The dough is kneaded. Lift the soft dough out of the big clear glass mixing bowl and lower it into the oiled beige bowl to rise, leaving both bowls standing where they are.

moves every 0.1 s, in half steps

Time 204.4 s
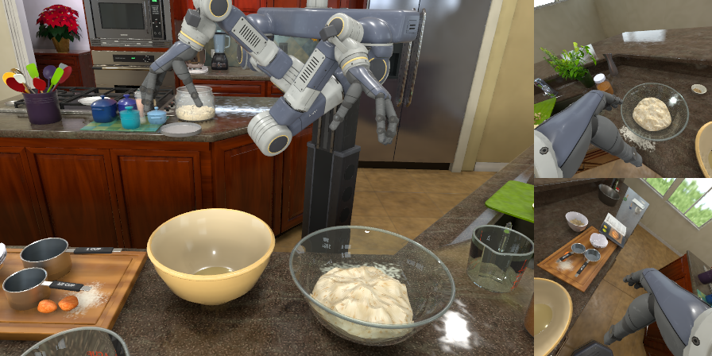C524 R448549466510599490400510500096t515488623i521606624m504606625r487607622l472604602e518539513 L550556444474593473425499566096t515512623i521394624m504394625r487393622l472396602e504571489

R501498504 L501498504
Lt500501499i500498499
Lt500508497i500491496m500495498r500498499
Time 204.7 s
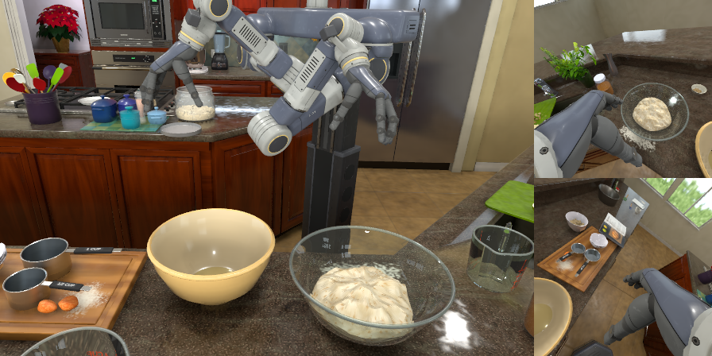C524 R448548466510599490400510500096t515488623i521606624m504606625r487607622l472604602e518539513 L550556444474593473425499566096t515512623i521394624m504394625r487393622l472396602e504571489

Lt499515492i500484491m500490494r500492495l499495497
Lt501520487i500479485m500482487r500485490l499489492
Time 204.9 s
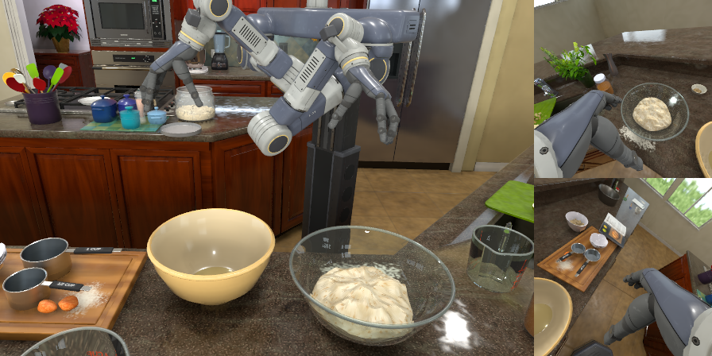C524 R448548466510599490400510500096t515488623i521606624m504606625r487607622l472604602e518539513 L550556444474593473425499566096t515520620i521388622m504389623r487390620l472395602e504571489

Lt501517487i500484488m500482486r500483488l498483485
Lt500510491i500490490l499487488
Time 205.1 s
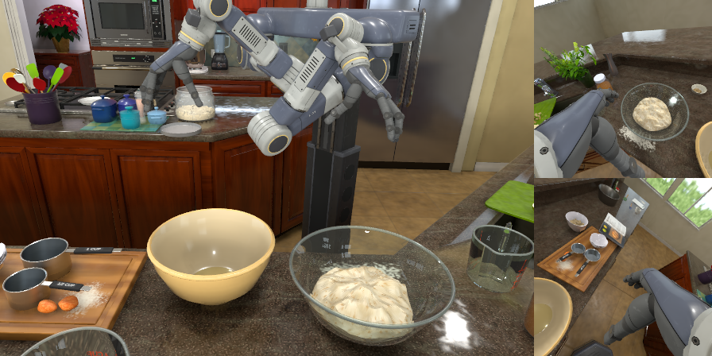C524 R448548466510599490400510500096t515488623i521606624m504606625r487607622l472604602e518539513 L550556444474593473425499566096t516529614i521377615m504380616r487382614l471388597e504571489

Li500495494m500493494r500492494
Lt499501498m500497498r500494495l499496495
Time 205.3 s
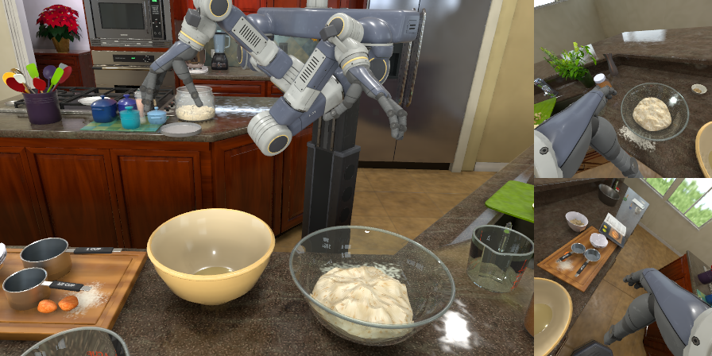C524 R448548466510599490400510500096t515488623i521606624m504606625r487607622l472604602e518539513 L550556444474593473425499566096t515536608i521372609m504372610r487374609l470379588e504571489

Lt500500499i500499499l499496496
R489492515 L504508484500496502500e500502506
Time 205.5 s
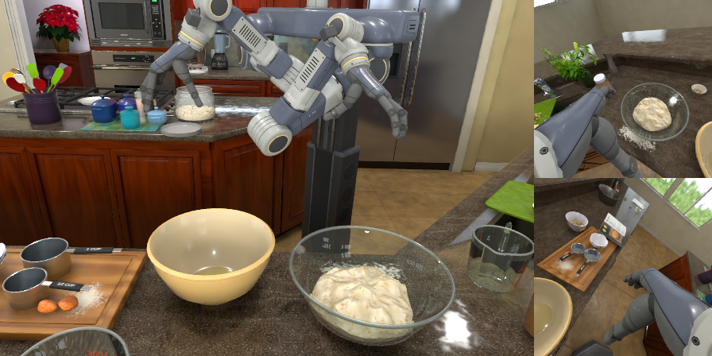C524 R448548466510599490400510500096t515488623i521606624m504606625r487607622l472604602e518539513 L550556444474593473425499566096t515536607i521370607m504370608r487370605l470377586e504571489

R473480532 L510524458503492505500e495498514
R458470546 L514538434506488509500e488486511
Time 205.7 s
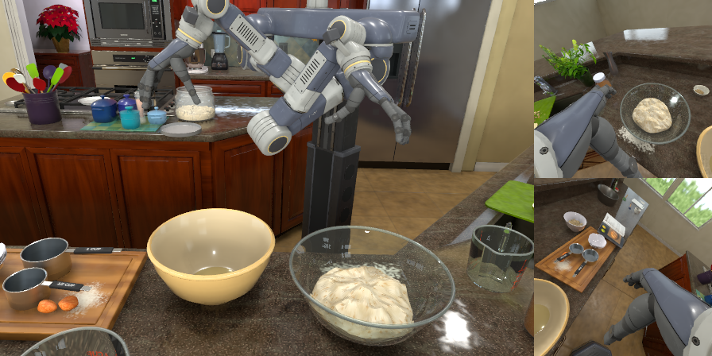C524 R446547467510599490400510500096t515488623i521606624m504606625r487607622l472604602e517539512 L550557441474593473424497565096t515536606i521370607m504369608r487369604l469375584e503571490

R449464552 L516548418509486510500e489478497
R451464551 L517556411509484512500e497484480
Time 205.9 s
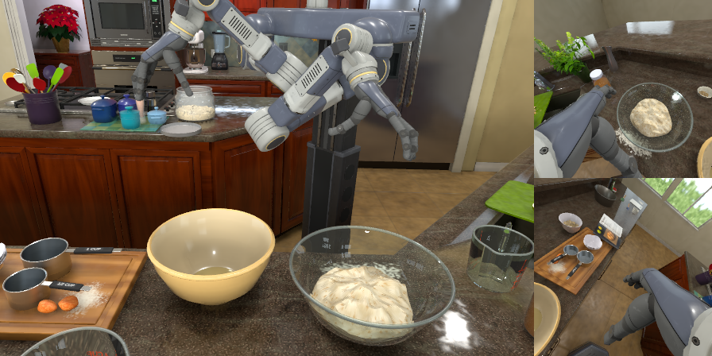C524 R440543474510599490400510500096t515488623i521606624m504606625r487607622l472604602e515536511 L552563431471593476421491560096t515536606i521370607m504369608r487369604l469375583e502568489

R456468548 L519562411507482513500e509498469
R465474540 L522568414507482511500e518508465
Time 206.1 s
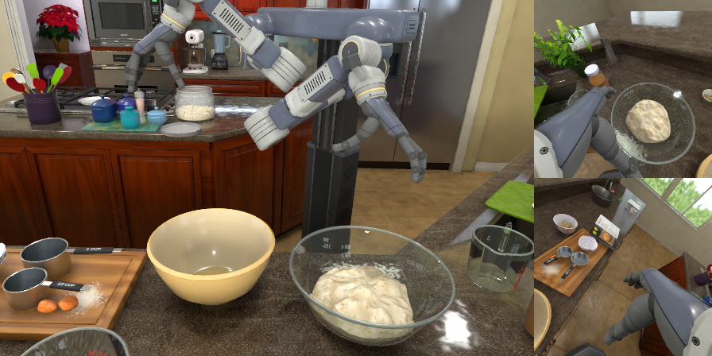C524 R435539479510599490401510500096t515488623i521606624m504606625r487607622l472604602e512534510 L554570421468592478418485555096t515536606i521370607m504369608r487369604l469375583e502567486

R473478534 L521574420509482510500
R481484523 L519578427509484512500
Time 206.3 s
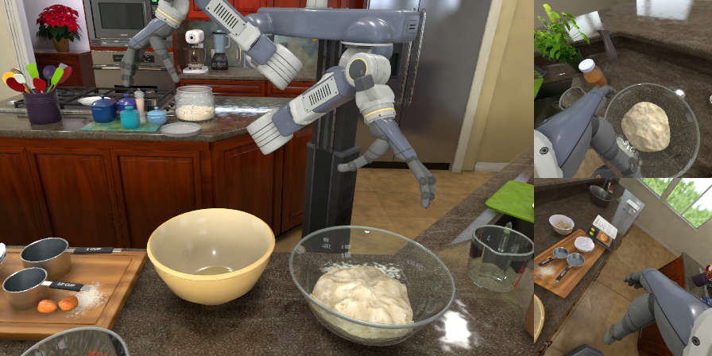C524 R432538481510599490401510500096t515488623i521606624m504606625r487607622l472604602e510532510 L556576414467592479416481550096t515536606i521370607m504369608r487369604l469375583e505568482

R493492512 L515578436507484511500e528520470
L512574450506484509500e528524479
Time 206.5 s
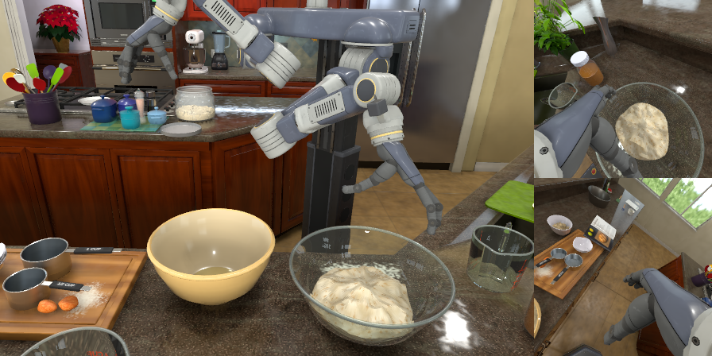C524 R430536483510599490400510500096t515488623i521606624m504606625r487607622l472604602e509531509 L557587405463591480414474543096t515536606i521370607m504369608r487369604l469375583e507570478

L509568461506486509500e521516484
L507546478503492505500
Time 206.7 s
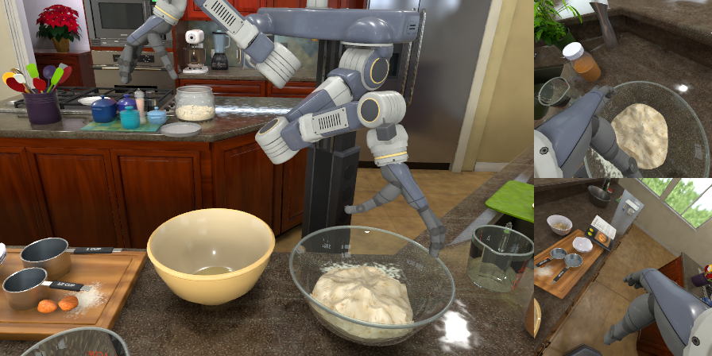C524 R431536483510599490400510500096t515488623i521606624m504606625r487607622l472604602e509531509 L558595400461590481412470538096t515536606i521370607m504369608r487369604l469375583e510572476

L502518493
L500502502
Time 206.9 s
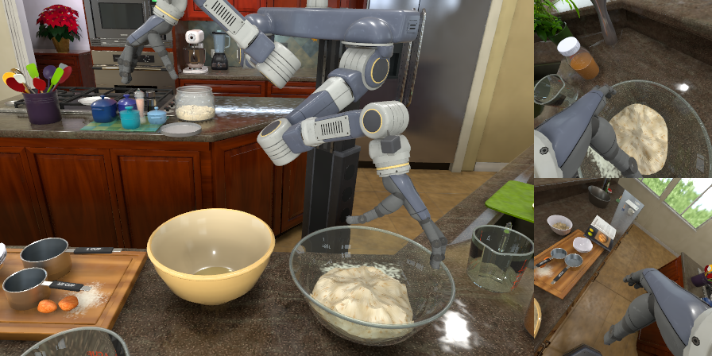C524 R431536483510599490400510500096t515488623i521606624m504606625r487607622l472604602e509531509 L559597398460590481412469537096t515536606i521370607m504370608r487369604l469375583e511572476

hold
R499500504
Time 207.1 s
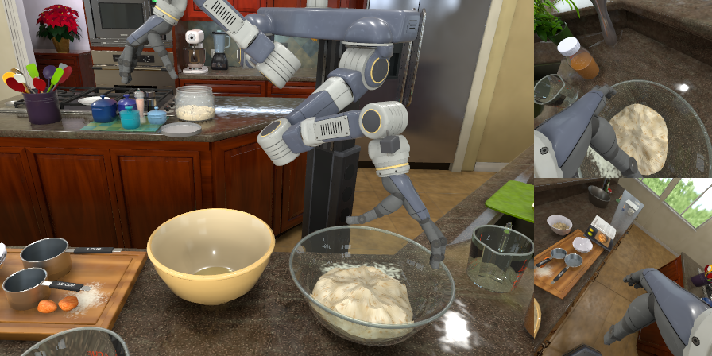C524 R431536483510599490400510500096t515488623i521606624m504606625r487607622l472604602e509531509 L559597398461590481412469537096t515536606i521370607m504370608r487369604l469375583e511573476

hold
L501498504
R501498506 L501496506
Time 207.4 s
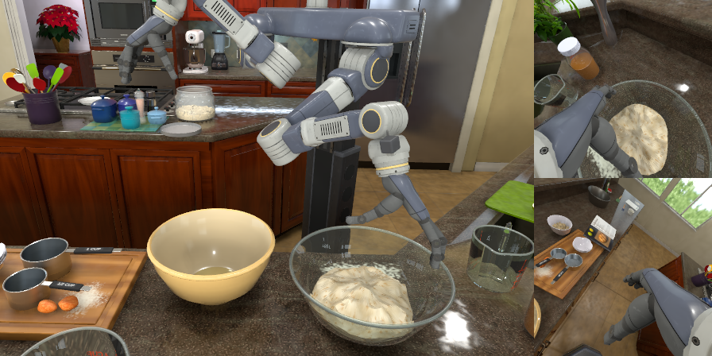C524 R430536483510599490400510500096t515488623i521606624m504606625r487607622l472604602e509531509 L559597398461590481412469537096t515536606i521370607m504370608r487369604l469375583e511573476

R500498506
hold
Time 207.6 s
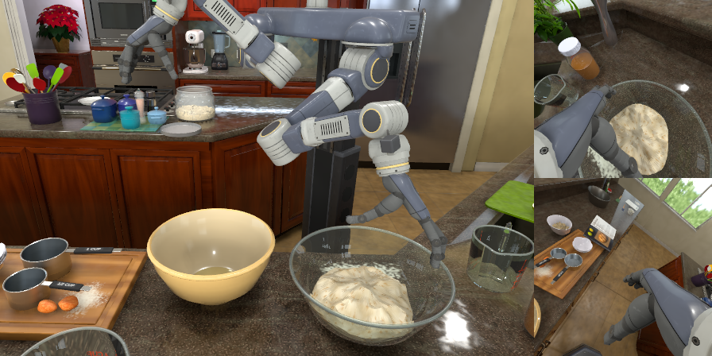C524 R431536483510599490400510500096t515488623i521606624m504606625r487607622l472604602e509531509 L559597399461590481412469537096t515536606i521370607m504370608r487369604l469375583e511573476

hold
L499504502
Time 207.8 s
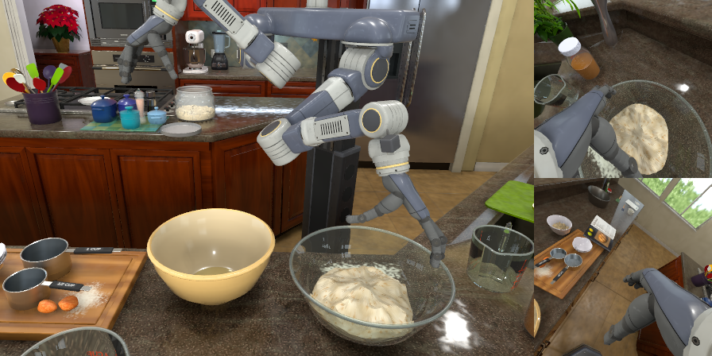C524 R430536483510599490400510500096t515488623i521606624m504606625r487607622l472604602e509531509 L559597399461590481412469537096t515536606i521370607m504370608r487369604l469375583e511573476

R501500504 L493536498
L486570495
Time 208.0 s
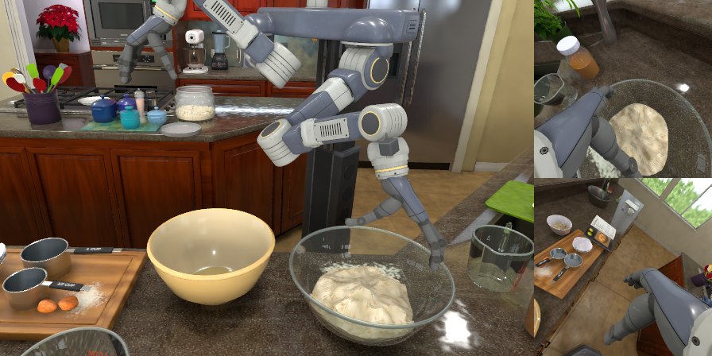C524 R430536483510599490400510500096t515488623i521606624m504606625r487607622l472604602e509531509 L558601398461590481412469537096t515536606i521370607m504370608r487369604l469375583e511574477

L489580497
L496574501
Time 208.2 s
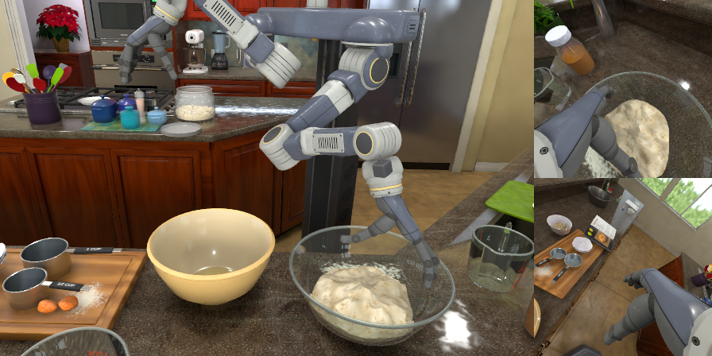C524 R431536483510599490400510500096t515488623i521606624m504606625r487607622l472604602e509531509 L557610398461590481412469537096t515536606i521370607m504370608r487369604l469375583e513578481

L495562505
L488550509497498497500e504518532
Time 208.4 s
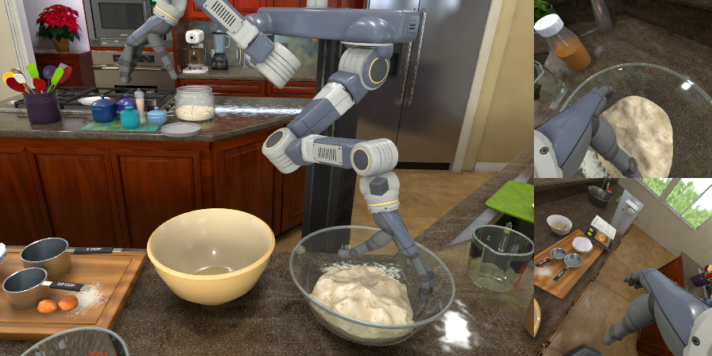C524 R431536483510599490400510500096t515488623i521606624m504606625r487607622l472604602e509531509 L556617398461590481412469537096t515536606i521370607m504370608r487369604l469375584e514581484

L480544511496498491500
L477542514494500485500
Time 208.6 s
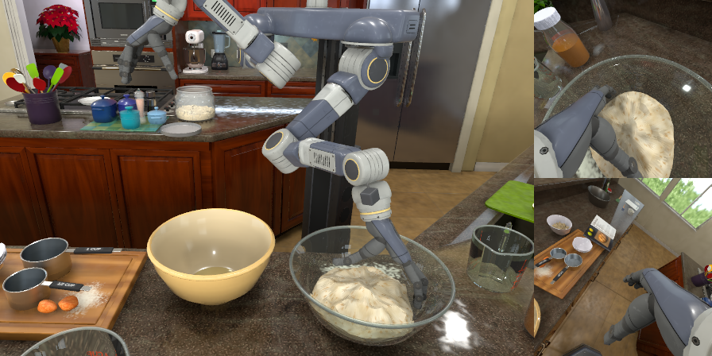C524 R430536483510599490400510500096t515488623i521606624m504606625r487607622l472604602e509531509 L554622398464591479411473537096t515536606i521370607m504370608r487369604l470376584e514583489

L479540514487500481500
L481538513483498480500l500501502
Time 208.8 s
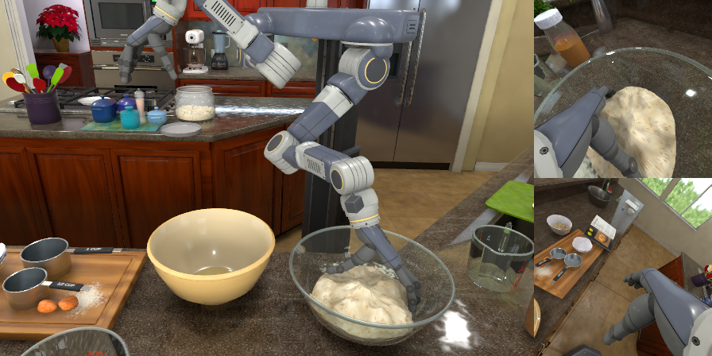C524 R431536483510599490400510500096t515488623i521606624m504606625r487607622l472604602e509531509 L552626399471592475409482538096t515536606i521369606m504368607r488369604l469375583e516587496

L482534511483498484500
L485532508489500488500t499496504i499506505m500506505r499505505l501503504
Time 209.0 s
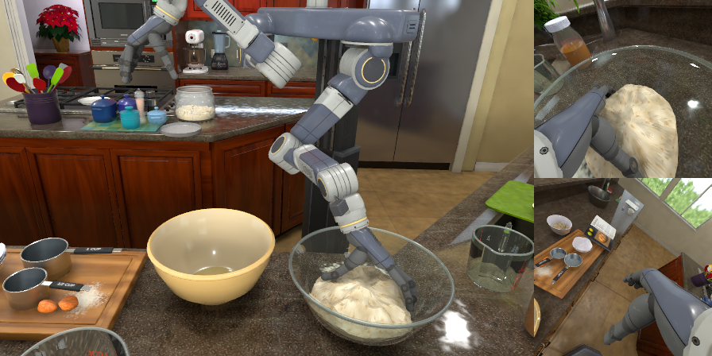C524 R431536484510599490400510500096t515488623i521606624m504606625r487607622l472604602e509531509 L551629400478592468408491538096t517537606i522368605m504367607r489368603l469376584e519590503

L489524505496500493500t498488510i499514511m500514511r499513511l503509510
L490518502t497487510i499515511l502511511
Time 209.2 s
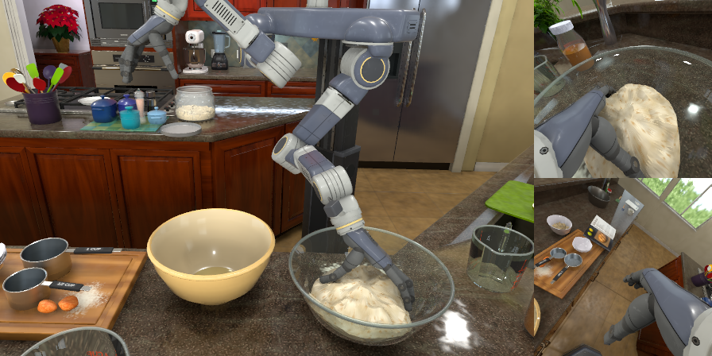C524 R431536484510599490400510500096t515488623i521606624m504606625r487607622l472604602e509531509 L551629400481592466408495538096t519537606i522369607m505369609r489369605l470377586e520591505

L490516501i499511508m499515510r498514510l501511510
L490516501t495489509i500503501m499504501r499512508
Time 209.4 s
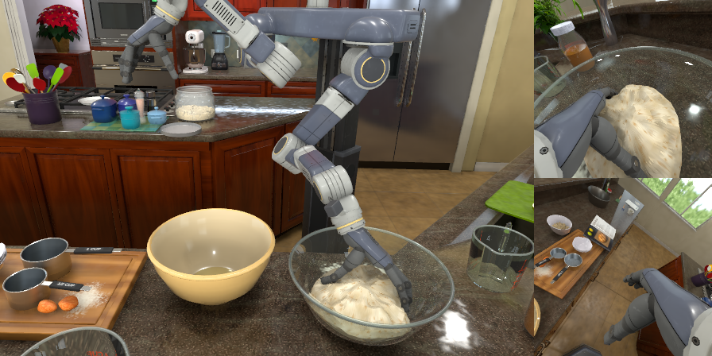C524 R431536484510599490400510500096t515488623i521606624m504606625r487607622l472604602e508531509 L552629401481592466408495538096t520536608i521375612m505375615r489376611l471383592e520591505

L488514501t496489507i499510504m500506501r499505502l501500500
R500498500 L488512501t496480511i499517508m500510503r500507503l501501501
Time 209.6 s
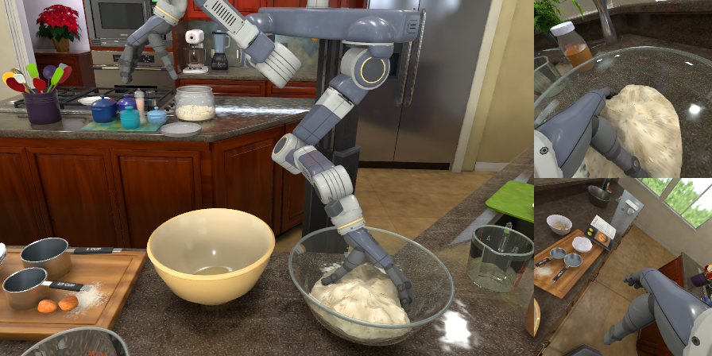C524 R431536484510599490400510500096t515488623i521606624m504606625r487607622l472604602e508531509 L552629401481592466408495538096t520534610i521376612m504376615r488379614l471385594e520591505

Lt497471513i499521509m500513504r500509503l501501501
L490510501i499519508r500507503l501501501
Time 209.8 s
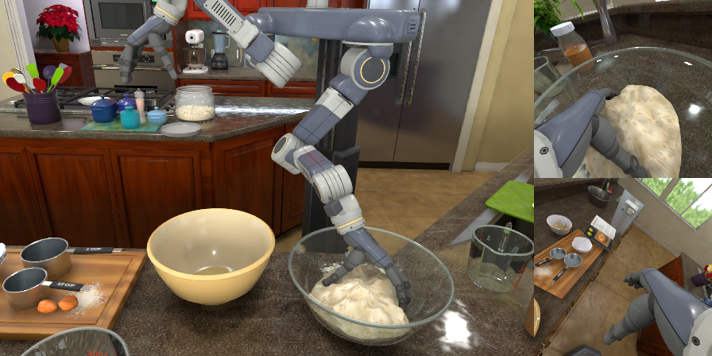C524 R431536484510599490400510500096t515488623i521606624m504606625r487607622l472604602e508531509 L552629400481592466408495538096t519529613i521381616m504380617r488380614l471384593e520591505

L490510501t498474511i500517507m500510503l501501501
R500500500 L492510500t498476508i500517506m500509503
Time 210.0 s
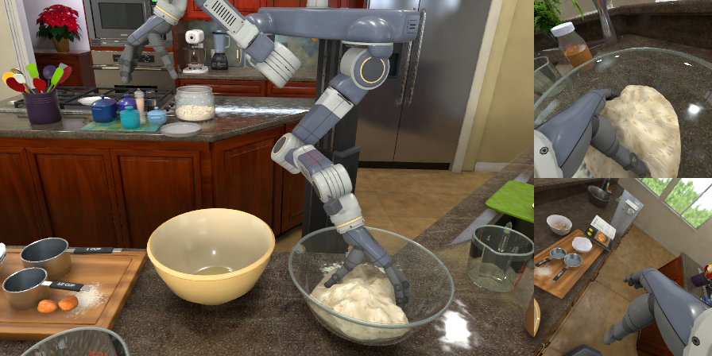C524 R431536484510599490400510500096t515488623i521606624m504606625r487607622l472604602e508531509 L551628401481592466408495538096t520523617i521384617m504383617r488381614l471384593e520591505

L494510500t497477508i500517506m500509503
L494510500t497476508i500517506m500510504
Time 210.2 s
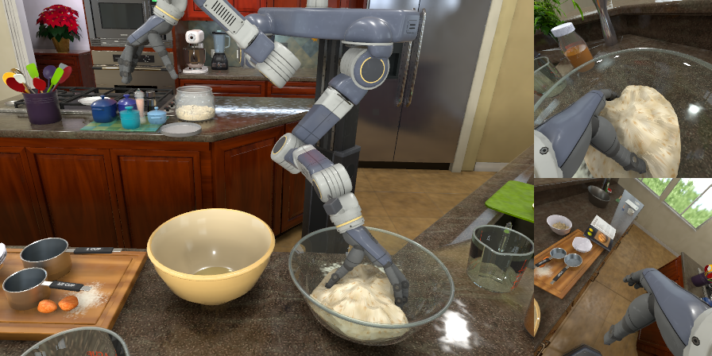C524 R431536484510599490400510500096t515488623i521606624m504606625r487607622l472604602e508531509 L551628401481592466408495538096t520520618i521386618m505385618r488381614l471384593e520591505

L494508500t497476507i500517506
R500500502 L494508500t498475506i500517506m500510504
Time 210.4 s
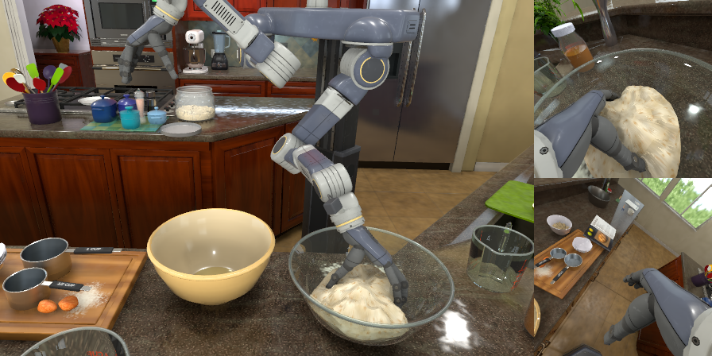C524 R431536484510599490400510500096t515488623i521606624m504606625r487607622l472604602e508531509 L551628400481592466408495538096t519519619i521388620m505386620r488382615l471384594e520591505

L494506500t498474506i500517506m499510504
L494506500t498474505i500517505m499510503r499504502
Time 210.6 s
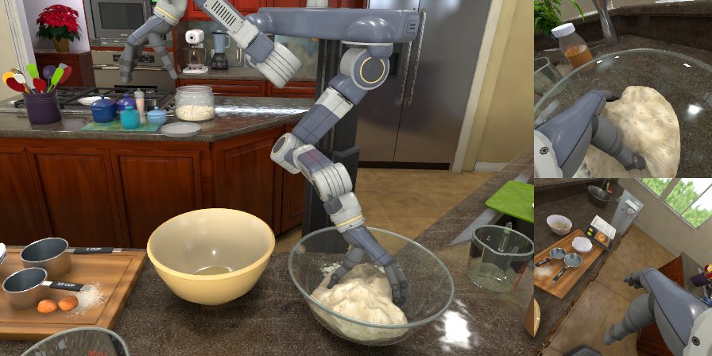C524 R431536484510599490400510500096t515488623i521606624m504606625r487607622l472604602e509531509 L551627400481592466408495538096t519516620i520390621m505388621r488383615l472384594e519591505

L496506499t498473505i500518505m500511503l500501501
L496504499
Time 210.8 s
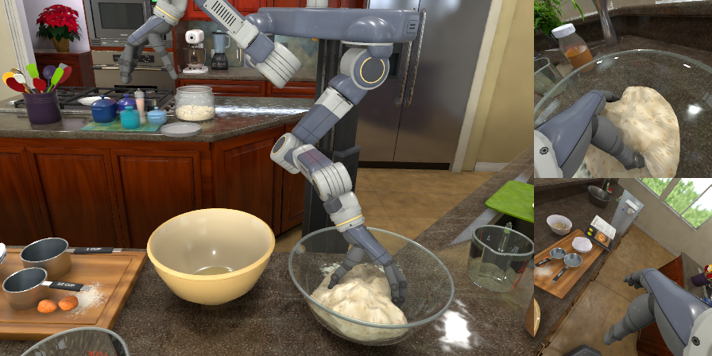C524 R431536484510599490400510500096t515488623i521606624m504606625r487607622l472604602e509531509 L551627400481592466408495538096t519514621i520392622m504390622r488384616l472385594e519591505

L496504501t498474504i500517505r500504501l500501501
L496504501t498474504i500517505m500510503r500503501
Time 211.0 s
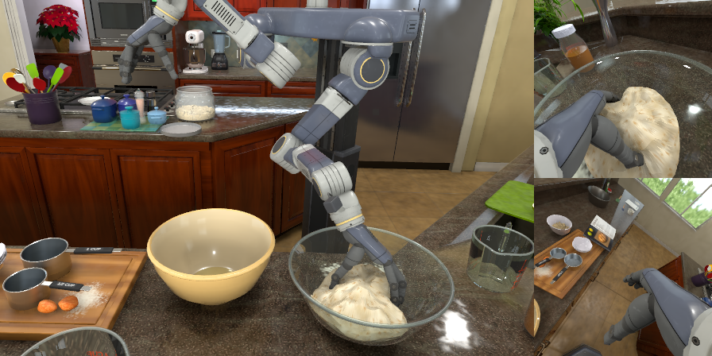C524 R431536484510599490400510500096t515488623i521606624m504606625r487607622l472604602e509531509 L551627400481592466408495538096t518512622i520393622m504391623r488384616l471385594e519591505

L496504501t498474503i500517504l501501501
L498502500t498474503i500518505m500510503
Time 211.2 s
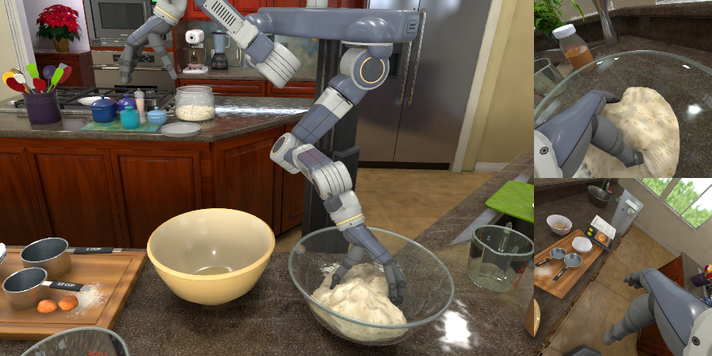C524 R431536484510599490400510500096t515488623i521606624m504606625r487607622l472604602e509531509 L551627400481592466408495538096t518510622i520395624m504393624r488385616l471385595e519591505

L498502500t498474502m500510502l501502501
L498502499t498474502i501518504m500510502
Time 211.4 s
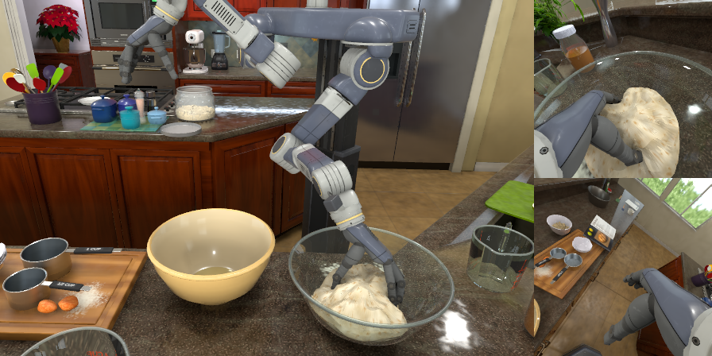C524 R430536484510599490400510500096t515488623i521606624m504606625r487607622l472604602e509531509 L551626400481592466408495538096t518508623i520396625m504394625r488386617l472386595e519591504

L498500500t498471502i501520504m500513501r500502501l500501501
L498500500l500502502
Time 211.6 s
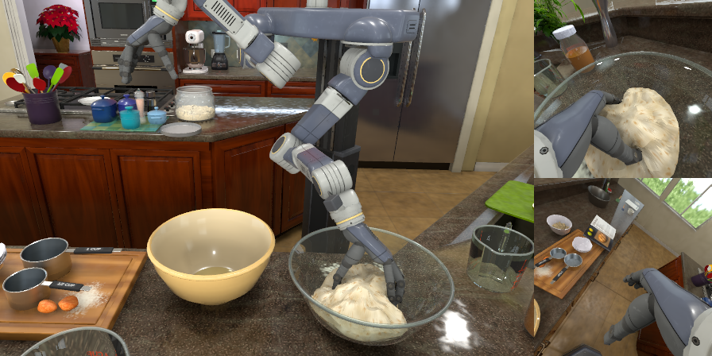C524 R430536484510599490400510500096t515488623i521606624m504606625r487607622l472604602e509531509 L551626400481592466407495538095t517506623i520398625m504395625r488386617l472387596e519591504

L498500500t499472502i500519504m500512501l500501501
L498500500t499472502i500518503r499502501l500501501
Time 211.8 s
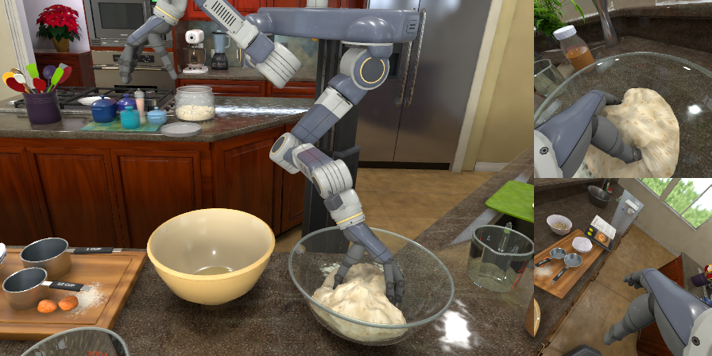C524 R431536484510599490400510500096t515488623i521606624m504606625r487607622l472604602e509531509 L551626400481592466407495538091t517505624i520400626m505398625r488387617l472388596e519590504

L498498500i500518503m500511501
L498498500t499467502i501522501m500516500
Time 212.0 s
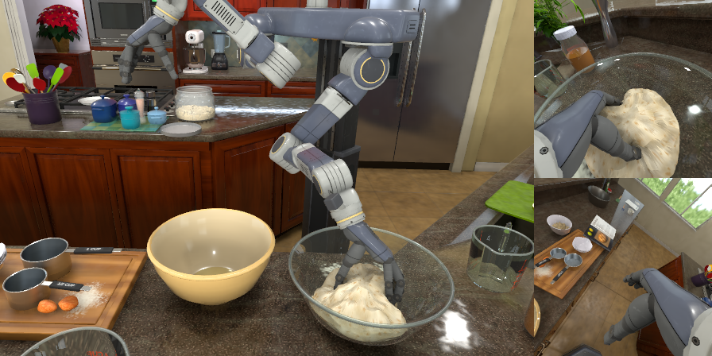C524 R431536484510599490400510500096t515488623i521606624m504606625r487607622l472604602e509531509 L551625400481592466407495538088t517504625i520402627m505399625r488388618l472388597e519590504

L498498500t499467502i501522500r500501501
L498498500l500507505
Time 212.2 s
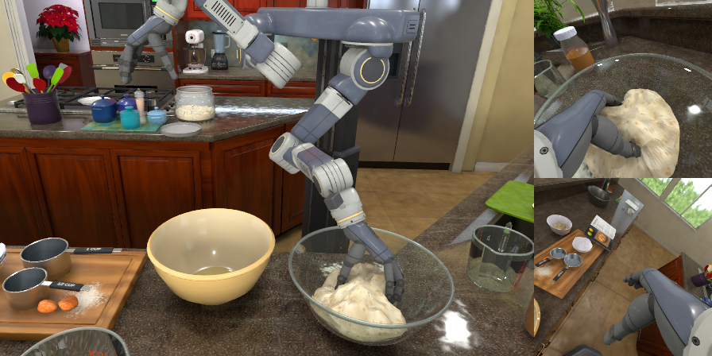C524 R431536484510599490400510500096t515488623i521606624m504606625r487607622l472604602e509531509 L551625400481592466407495538082t517501626i520405627m505402626r488389618l472388597e519590504

L498498500t499469500r500501501
Lt499470500r500502501l500506504
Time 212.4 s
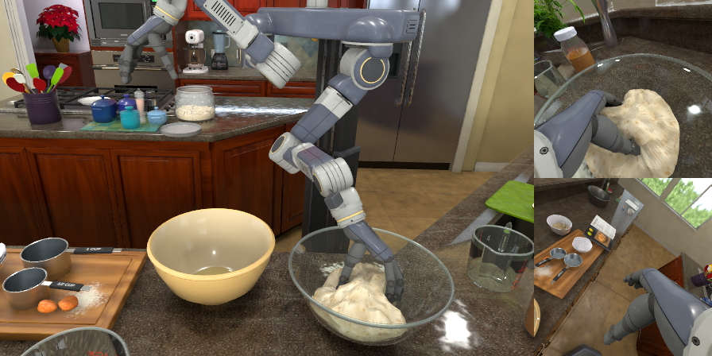C524 R431536484510599490400510500096t515488623i521606624m504606625r487607622l472604602e509531509 L551625400481592466408495538078t517499626i520408626m505404626r488389619l472391599e518590504

Lr500503501l500505503
Lt499470500i500517500
Lr500502501l500502501
Lm499510499
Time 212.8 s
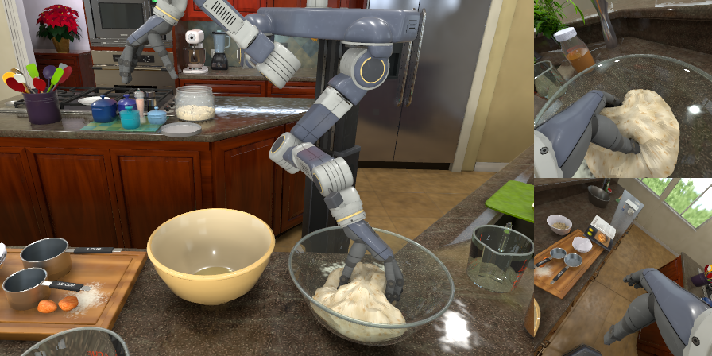C524 R431536484510599490400510500096t515488623i521606624m504606625r487607622l472604602e509531509 L551624400481592466408495538073t517496627i520410626m505406626r488392620l472394601e518590504

L498500500
L498498500r500502501l500501500
